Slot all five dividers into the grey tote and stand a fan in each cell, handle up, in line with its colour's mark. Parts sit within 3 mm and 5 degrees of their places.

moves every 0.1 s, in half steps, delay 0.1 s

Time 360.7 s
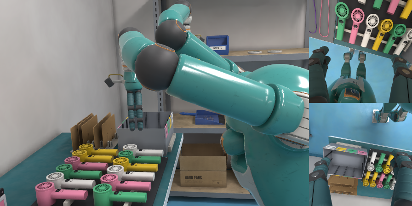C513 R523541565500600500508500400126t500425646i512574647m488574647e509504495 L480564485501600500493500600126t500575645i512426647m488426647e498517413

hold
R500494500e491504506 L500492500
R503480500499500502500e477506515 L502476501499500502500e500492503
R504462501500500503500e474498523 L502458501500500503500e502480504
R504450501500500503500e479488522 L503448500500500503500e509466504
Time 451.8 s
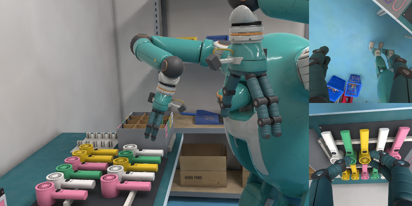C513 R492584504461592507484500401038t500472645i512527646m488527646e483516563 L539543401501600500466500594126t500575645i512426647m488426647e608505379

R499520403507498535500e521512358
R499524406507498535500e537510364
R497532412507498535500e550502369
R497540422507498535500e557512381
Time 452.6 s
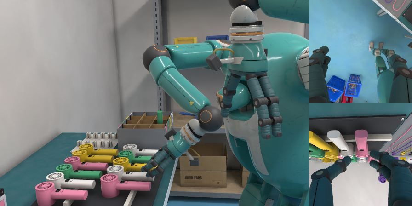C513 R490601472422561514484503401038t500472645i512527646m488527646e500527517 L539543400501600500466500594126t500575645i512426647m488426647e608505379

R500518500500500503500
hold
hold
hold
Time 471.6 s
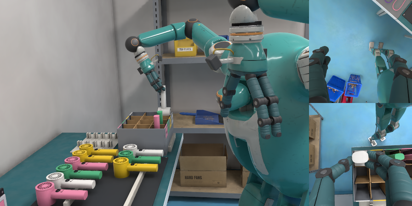C513 R500566611550586491484498401022t500479646i512520647m488516645e541502640 L539544401501600500466500594126t500575645i512426647m488426647e608504379

R500550500500498500500
R498556499
R497558500501500498500
R499552502
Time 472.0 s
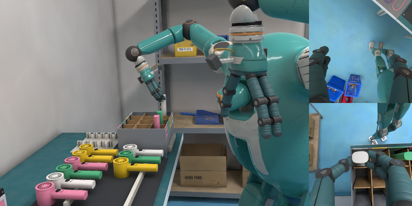C513 R500577611550586491485498401022t500479646i512520647m488516645e539503640 L539544401501600500466500594126t500575645i512426647m488426647e608504379

R499542502
R500528500
R498514499
R498506499
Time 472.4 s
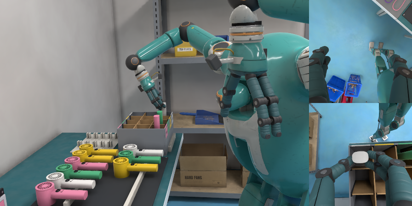C513 R500585611551586491485499401022t500479646i512520647m488516645e535505639 L539543401501600500466500594126t500575645i512426647m488426647e608504379

R500502500
hold
hold
R500502500t500509497i500490497m500497499
Rt500503499i500497499m500499500
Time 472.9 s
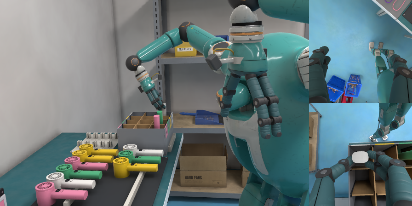C513 R500586611550586491485499401022t500479646i512520647m488516645e535505639 L540543401501600500466500594126t500575645i512426647m488426647e608504379

R500502500t500499500i500501500m500501500
Rt500498500i500502500m500502500
Rt500496500i500503500m500504500
R500498500t500496500i500504500m500505500
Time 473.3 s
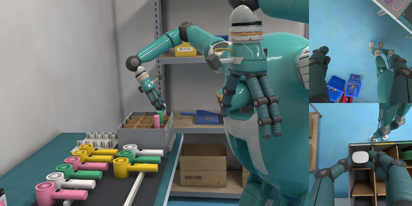C513 R500586611550586491485499401026t500477646i512523647m488518645e535505639 L540544401501600500466500594126t500575645i512426647m488426647e608504379

R500492500t500495500i500505500m500507501
R500484500i500503500m500506501
R500468500m500505501
R497452493
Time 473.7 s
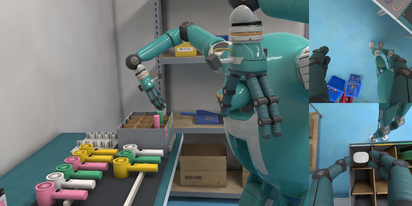C513 R500582611550586491485499401036t500472646i512527647m488525646e536504640 L539544401501600500466500594126t500575645i512426647m488426647e608504379

R488448469500500507500m500502501
R478456442501500516500
R468478421505500521500
R463502407505500524500
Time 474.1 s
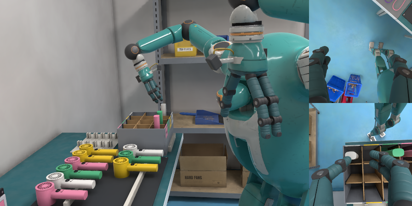C513 R495573599541591493485499401038t500472646i512527647m488527647e536503639 L540543401501600500466500594126t500575645i512426647m488426647e608504379

R463512401506500526500
R463512401505500528500
R463512401503500527500
R464512400503500527500
